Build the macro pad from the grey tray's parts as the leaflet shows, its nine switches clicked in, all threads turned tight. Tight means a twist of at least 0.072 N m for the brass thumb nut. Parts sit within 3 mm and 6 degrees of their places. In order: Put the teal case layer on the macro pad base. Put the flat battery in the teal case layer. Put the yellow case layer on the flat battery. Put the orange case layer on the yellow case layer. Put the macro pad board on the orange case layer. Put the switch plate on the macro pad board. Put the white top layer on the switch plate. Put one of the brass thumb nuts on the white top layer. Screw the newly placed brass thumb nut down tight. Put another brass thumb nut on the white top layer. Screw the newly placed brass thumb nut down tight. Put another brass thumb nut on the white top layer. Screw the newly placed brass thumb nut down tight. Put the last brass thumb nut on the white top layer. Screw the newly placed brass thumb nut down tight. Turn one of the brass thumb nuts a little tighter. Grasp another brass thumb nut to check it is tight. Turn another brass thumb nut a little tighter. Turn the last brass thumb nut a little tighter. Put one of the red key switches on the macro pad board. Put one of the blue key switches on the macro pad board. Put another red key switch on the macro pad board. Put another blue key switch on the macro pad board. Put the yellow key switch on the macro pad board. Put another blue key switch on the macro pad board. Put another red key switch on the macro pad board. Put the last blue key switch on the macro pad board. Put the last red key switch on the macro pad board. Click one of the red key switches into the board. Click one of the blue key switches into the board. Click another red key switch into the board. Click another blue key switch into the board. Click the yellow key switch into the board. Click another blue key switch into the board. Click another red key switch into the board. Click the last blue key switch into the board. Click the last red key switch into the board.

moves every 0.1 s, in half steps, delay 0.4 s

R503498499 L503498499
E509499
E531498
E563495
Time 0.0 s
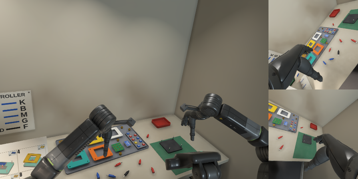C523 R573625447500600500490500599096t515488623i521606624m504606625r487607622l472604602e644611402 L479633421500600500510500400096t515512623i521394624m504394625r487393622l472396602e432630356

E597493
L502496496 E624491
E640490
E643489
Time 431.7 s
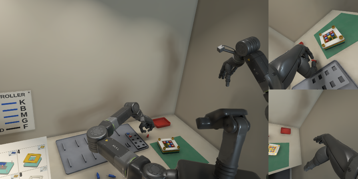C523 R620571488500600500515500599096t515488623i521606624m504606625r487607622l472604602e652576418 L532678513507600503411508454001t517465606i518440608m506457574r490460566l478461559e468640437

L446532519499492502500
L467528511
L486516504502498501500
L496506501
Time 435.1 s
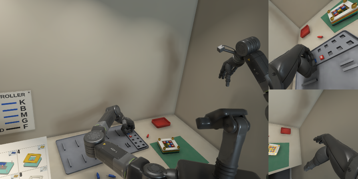C523 R620571488500600500515500599096t515488623i521606624m504606625r487607622l472604602e652576418 L506691523506600504418507444000t518462606i520447607m506456569r491460562l479461555e466645434

Lm500499498r500499499l500499499
L503494499
L503490499
L503484497
L506476495
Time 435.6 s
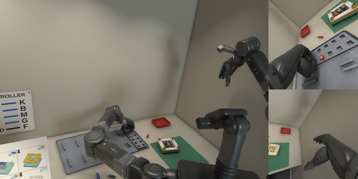C523 R620571488500600500515500599096t515488623i521606624m504606625r487607622l472604602e652576418 L506691523506600504418507444000t517462606i519447607m506456565r490459559l479460553e466645434

L513466491500502500500
L530452484500504500500e499478502
L549444475500508500500
L573452466500512500500
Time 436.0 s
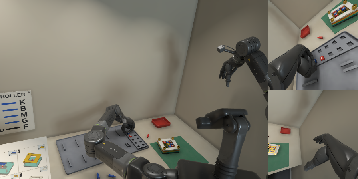C523 R620571488500600500515500599096t515488623i521606624m504606625r487607622l472604602e652577418 L506689523506600504418507444000t517462606i519447607m506455564r490459558l479459552e466644434

L590468459500514500500
L602484454500516500500
L607492451500516500500e512496514
L610496448500516500500e516496517
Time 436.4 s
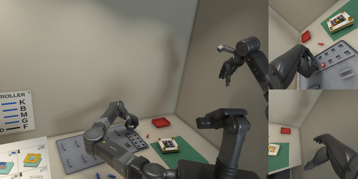C523 R620571488500600500515500599096t515488623i521606624m504606625r487607622l472604602e652576418 L513680520506600504416507447000t517462606i519447607m506455564r490459558l479459552e465641434

L612496449500516500500e522496524
L610498450500516500500e527500527
L607500451500516500500e532500531
L598506455500516500500e533504529
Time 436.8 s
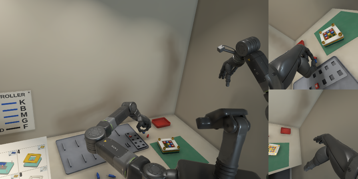C523 R620571488500600500515500599096t515488623i521606624m504606625r487607622l472604602e652576418 L533678511506600503410507456000t517462606i519447607m506455564r490459558l479459552e466640435

L583512461501514498500e532506526
L556520473
L533522483500504500500
L515516492500502500500
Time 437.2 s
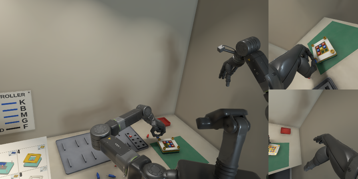C523 R620571488500600500515500599096t515488623i521606624m504606625r487607622l472604602e652576418 L554678501506600503406506466000t517462606i519447607m506455564r490459558l479459552e471639440

L506510495
L501506498
hold
hold
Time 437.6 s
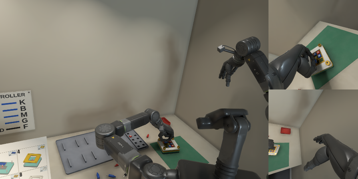C523 R620571488500600500515500599096t515488623i521606624m504606625r487607622l472604602e652576418 L564682497506600502404507472000t517462606i519447607m506455564r490459558l479459552e476640444

hold
hold
hold
hold
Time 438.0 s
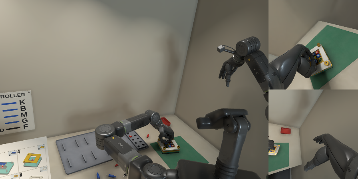C523 R620571488500600500515500599096t515488623i521606624m504606625r487607622l472604602e652576418 L564683497507600502404507472000t517462606i519447607m506455564r490459558l479459552e476641444

L503500499496498499500
L503500499494496498500
L503502499492496498500
L501504498492496498500
L501508498
L501508496
L503506497
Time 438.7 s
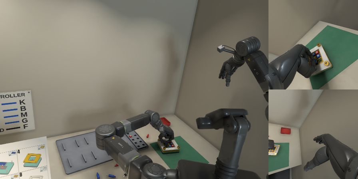C523 R620571488500600500515500599096t515488623i521606624m504606625r487607622l472604602e652576418 L565684497508600500405507470000t517462606i519447607m506455564r490459558l479459552e476642445

L501504496500500500500
L501500498
hold
hold
